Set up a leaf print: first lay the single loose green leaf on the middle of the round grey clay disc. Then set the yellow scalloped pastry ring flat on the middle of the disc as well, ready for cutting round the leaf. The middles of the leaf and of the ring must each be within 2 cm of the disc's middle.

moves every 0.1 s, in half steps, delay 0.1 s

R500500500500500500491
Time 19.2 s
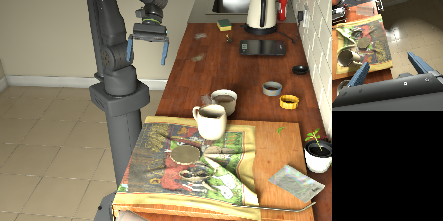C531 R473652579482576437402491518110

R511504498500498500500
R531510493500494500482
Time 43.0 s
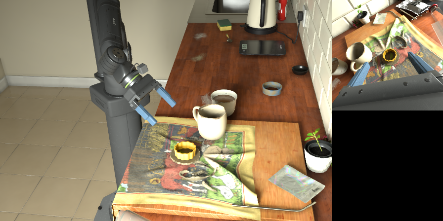C531 R489674528566564462450500413110

done
